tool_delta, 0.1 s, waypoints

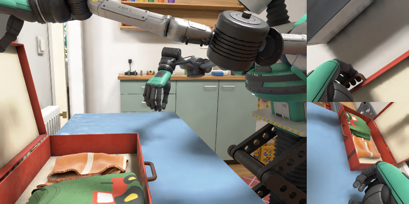R 30 163 863, 1 100 0, -53 0 -85, 23, tips 15 28 124, 21 65 125, 4 65 125, -13 66 121, -28 68 109. L -360 -37 501, -62 78 -9, 77 63 11, 44, tips 15 -18 124, 21 -76 125, 4 -76 125, -12 -77 122, -27 -79 109. Base. Camera 304, 0 17 99, 100 -1 0

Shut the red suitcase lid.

R500500500499500500499t500500500i500501500m499501500r500502499l500500500 L500510484492500500501t500500500i500500500m500500500r500500500l500500500 B500500500
